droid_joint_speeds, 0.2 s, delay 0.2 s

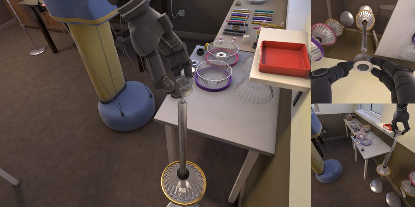R joints 116 63 -107 78 -72 9 3, 912 -638 1188, 43 11 -90, -24 97 0, 42, tips 0 -34 176, 15 29 178, -15 31 178. Torso joints 724. Base. Camera 1082 -972 1500, -42 56 -71, 85 51 -10

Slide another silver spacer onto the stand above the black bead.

[-0.14, 0.07, 0.03, 0.07, 0.16, -0.04, 0.03, 0.82, 0.000, 0.000, 0.000, 0.000, 0.000, 0.000, 0.000, 0.000, 0.000, 0.000, 0.000, 0.000, 0.00]
